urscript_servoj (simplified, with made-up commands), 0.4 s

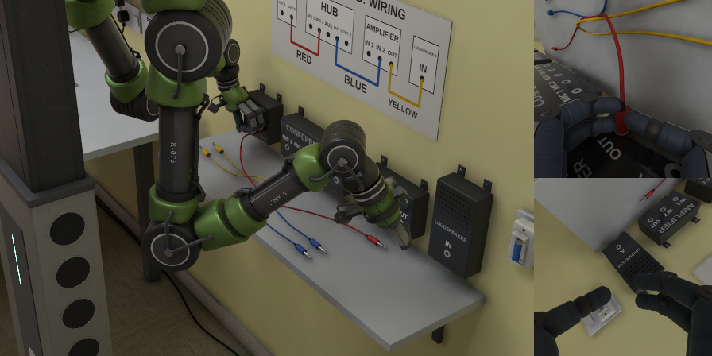R joints 42 -12 142 0 -98 -92, 408 -393 259, 72 22 -65, 23 82 53, 23, tips 0 -21 129, 12 19 131, -12 19 131. L joints 25 21 74 8 -89 -112, 580 327 74, 14 -71 -69, 8 71 -70, 3, tips 0 9 125, 12 -10 129, -12 -12 130. Torso joints 682. Base. Camera -520 -1276 1070, 50 71 -50, 82 -57 1
right: servoj([0.7280, -0.2036, 2.4803, 0.0045, -1.7079, -1.6065])
right: rq_move(208)
right: set_thumb([0.000, -0.021, 0.129])
right: set_index([0.012, 0.019, 0.131])
right: set_middle([-0.012, 0.019, 0.131])
left: servoj([0.4324, 0.3600, 1.2955, 0.1443, -1.5497, -1.9626])
left: rq_move(249)
left: set_thumb([0.000, 0.009, 0.125])
left: set_index([0.012, -0.010, 0.129])
left: set_middle([-0.012, -0.012, 0.130])
set_torso([0.682])
set_base([0.000, 0.000, 0.0000])

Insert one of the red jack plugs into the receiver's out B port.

right: servoj([0.7275, -0.2034, 2.4803, 0.0040, -1.7088, -1.6062])
right: set_index([0.012, 0.020, 0.131])
right: set_middle([-0.012, 0.020, 0.131])
left: servoj([0.4387, 0.3487, 1.3226, 0.1451, -1.5547, -1.9601])
left: rq_move(255)
left: set_thumb([0.000, -0.009, 0.110])
left: set_index([0.012, 0.008, 0.117])
left: set_middle([-0.012, 0.008, 0.117])
set_base([0.000, 0.000, -0.0005])
